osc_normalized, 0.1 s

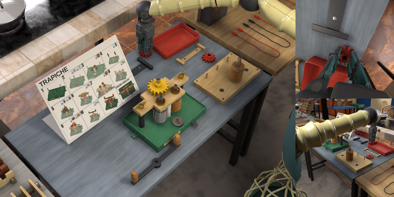R 992 -100 23, 0 1 -100, 99 -14 0, 31. Base. Camera 43 1128 1407, 40 -52 -75, -80 -61 0

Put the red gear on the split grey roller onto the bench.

[0.001, 0.000, -0.004, 0.000, 0.000, 0.000, 0.10, 0.000, 0.000, 0.000]
